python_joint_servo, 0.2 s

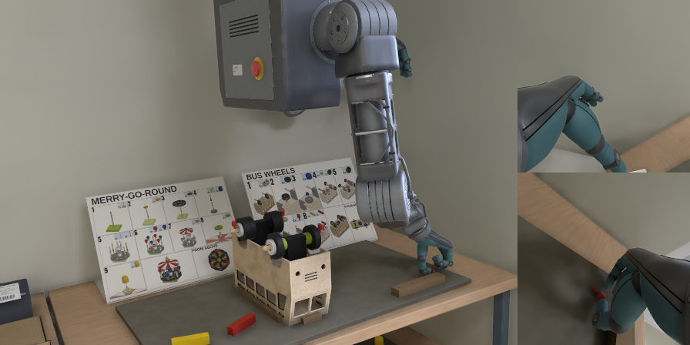R joints -1 9 -43 82 -28 -55 58, 412 -64 16, -1 -7 -100, 100 -5 0, 11, tips 17 29 106, 18 65 108, 6 44 74, -10 40 66. L joints 49 34 -27 125 40 -115 44, 495 190 552, 0 0 -100, -100 0 0, 96, tips 15 12 123, 21 -106 124, 4 -106 125, -13 -107 122. Torso joints 581. Base. Camera -603 -1075 589, 43 88 -19, 89 -45 -6
right.servo_j([-0.012, 0.160, -0.751, 1.431, -0.486, -0.957, 1.019])
right.gripper.move(0.011)
right.move_thumb(0.017, 0.029, 0.106)
right.move_index(0.018, 0.065, 0.108)
right.move_middle(0.006, 0.044, 0.074)
right.move_ring(-0.010, 0.040, 0.066)
left.servo_j([0.860, 0.595, -0.468, 2.189, 0.700, -2.007, 0.768])
left.gripper.move(0.096)
left.move_thumb(0.015, 0.012, 0.123)
left.move_index(0.021, -0.106, 0.124)
left.move_middle(0.004, -0.106, 0.125)
left.move_ring(-0.013, -0.107, 0.122)
torso.move(0.581)
base.move(0.000, 0.000, 0.000)

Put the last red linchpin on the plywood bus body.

right.servo_j([0.003, 0.164, -0.769, 1.404, -0.484, -0.945, 1.042])
right.move_index(0.017, 0.065, 0.107)
right.move_middle(0.006, 0.043, 0.073)
right.move_ring(-0.010, 0.041, 0.065)
left.servo_j([0.861, 0.594, -0.468, 2.188, 0.701, -2.008, 0.767])
